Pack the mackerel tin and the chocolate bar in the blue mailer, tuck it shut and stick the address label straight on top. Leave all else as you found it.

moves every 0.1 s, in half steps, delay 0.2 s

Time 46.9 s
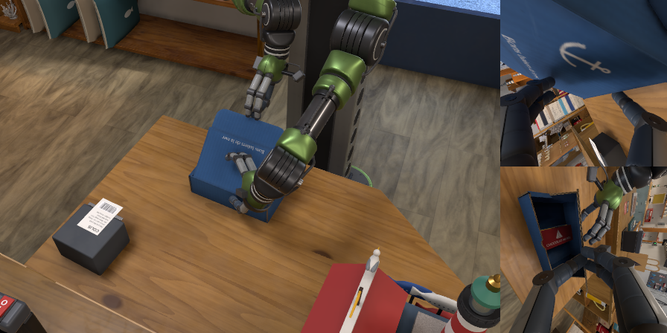C547 R501703485461558428473419449000t500498644i512504646m488506645e489672596 L487725454456550575496582443086t500552645i512451647m488449647e557653489

R500570504483500510500
R495574491481500511500
R491570480481500511500 Lt500494501
R491550480i500489496 Lt500492501
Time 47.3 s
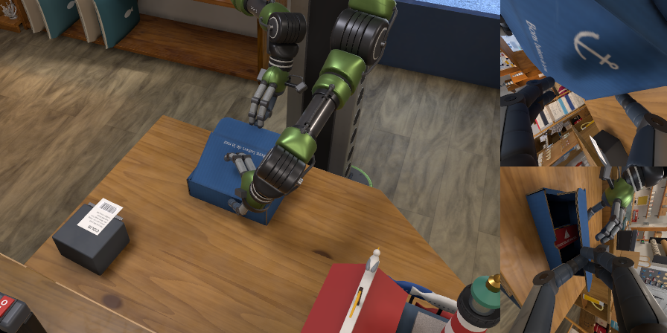C547 R502714487458547422477412458000t500498643i512503645m488504644e486672602 L486725452455551574495581442091t500557645i512450647m488449647e557653489

Lt500492501
R499506498498500501500t500509495i500491496m500495498 Lt500493501
Rt500505498i500495498m500498500 Lt500494501
Rt500502499i500498499m500501500 Lt500494501
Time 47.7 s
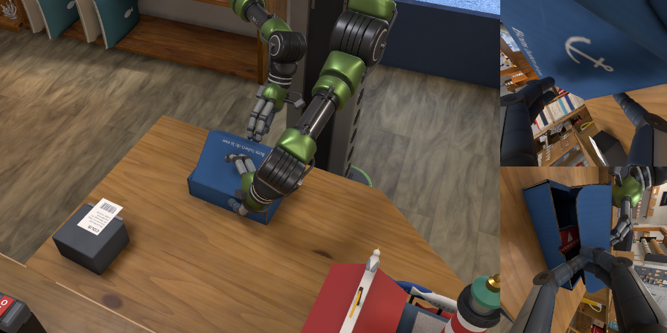C547 R501720484457542420480409463000t500498643i512503646m488504644e486672601 L487725453456550574496582442086t500553645i512450647m488449647e557654489

hold
Ri500497499
Rt500504499m500498500
R498502497t500504498i500496498m500497499 Lt500498500
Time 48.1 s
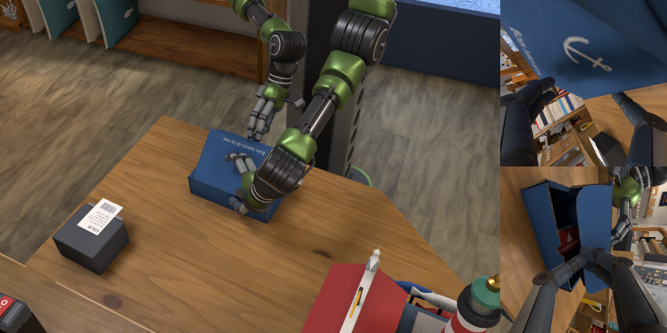C547 R501720485457542420480409464000t500497644i512503645m488506645e486672601 L487725453456550575496582443085t500552646i512450647m488449647e557654489

R494516490504500500500t500505498i500495499 L501502506497502502500t500495500i500503500m500504500
R492528482510500497500t500506497i500494498m500496498 L502504508491502505500t500494500i500504500m500505500
R490532478515500494500t500507497 L505506509488502507500
R491528480517500490500i500493497m500495498 L506506510486500508500t500493500i500504500m500504500
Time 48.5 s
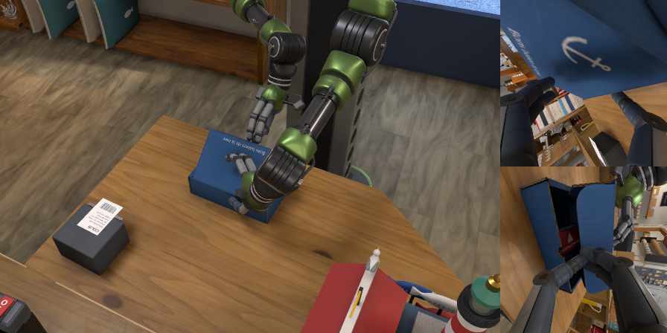C547 R500723483458544421480410461000t500498644i512503646m488505645e487672600 L487726453456551574494580441082t500550646i512452647m488451647e558655491

R492522486519500489500t500508496i500492497 L505506513479500512500
R496514493517500490500i500491496m500494497 L506508515474500515500t500495500
R499510498513500495500t500509495 L507510517469500515500t500499500i500500499m500499500
R501506502t500510495i500491496m500494498 L507512517468500516500t500499500i500501500m500501500
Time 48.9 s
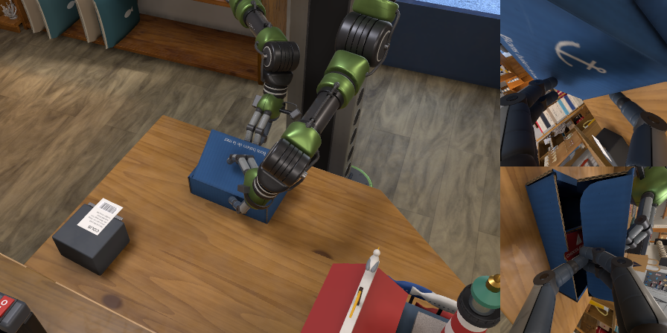C547 R499728481461555426474416452000t500498644i512502646m488504645e489673595 L487727454452557567489572431075t500547645i512454647m488455647e563661499

R504502507t500508496i500493497m500496499 L509514516468500516500t500495500i500504500m500504500
R506494515t500504498i500496499m500499500 L509514516468500516500t500490500i500508501m500508500
R504480528t500498499i500502499m500504500 L508516514469500515500t500485498i500512500m500511499
R495470540t500488501i500511501m500511502 L507516512471500514500t500487499
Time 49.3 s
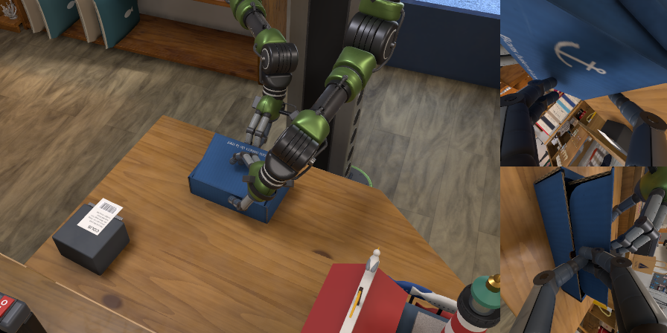C547 R499729482461558428473418449000t500498644i512502646m488503645e489673595 L488729455446564555483556419072t500545646i512454646m488458647e570666509

R463466549t500483502i500516501m500514502 L504514511476500514500t500489499i500513500m500506500
R430468551498500501500t500484502m500512502 L503510510477500513500t500494500m500503500
R402474546497502502500t500491501 L502510508479500512500t500499500i500507500m500499500
R390478542495502503500 L501508506480500509500t500505501i500502500m500494501
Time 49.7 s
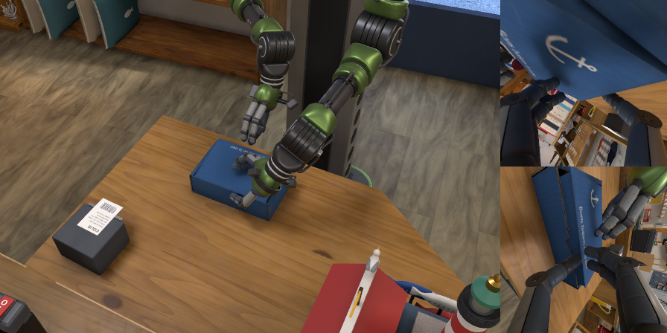C547 R494723490461557428473418449015t500483645i512515647m488516647e487671604 L489731456440566545479541411056t500535645i512458647m488466646e575669516

R383482537 L501508506485500506500t500508501i500499500m500491501
R383482532495500503500 L502506503489500504500t500508500i500499500
R380484520t500501500 L502506503t500505500
R382486503495502503500 L502504503497500502500
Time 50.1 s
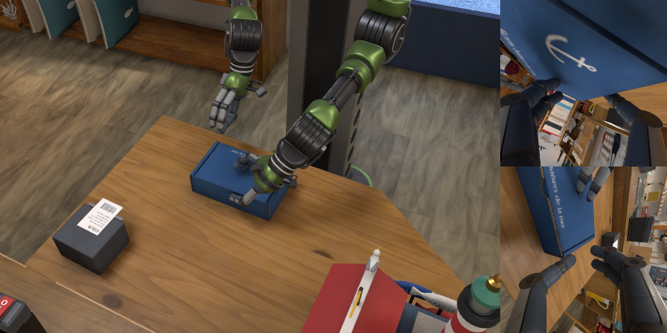C547 R473720497461555426474417451021t500480645i512518647m488518647e492669615 L489732457437567539477532408066t500542646i512458646m488459647e577670520

R387488472
R398494445498502504500
R412498421498502504500
R424500407
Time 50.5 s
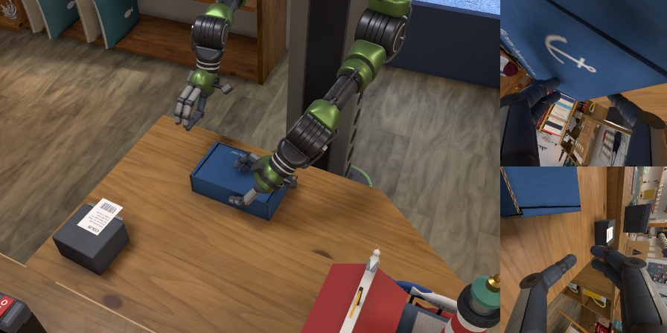C547 R452718493460553425475415454020t500481645i512519647m488519647e498670608 L489732457437567538477531408069t500544646i512458646m488458647e577671520

R431500399498504501500i500499500
R433500398498504501500
R433500398 Li500500501
R436500399498502501500
